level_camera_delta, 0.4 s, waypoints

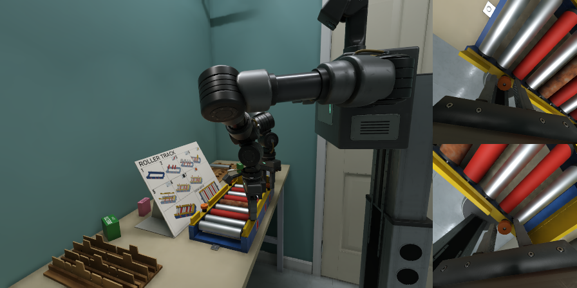R 218 371 937, 0 100 -1, -56 1 83, 36. L 105 371 686, 0 100 0, 0 0 100, 36. Base. Camera 452, -1 18 98, 100 5 0

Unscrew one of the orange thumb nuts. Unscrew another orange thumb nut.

R500501500501617500500 L500499500500617500500 B500500500
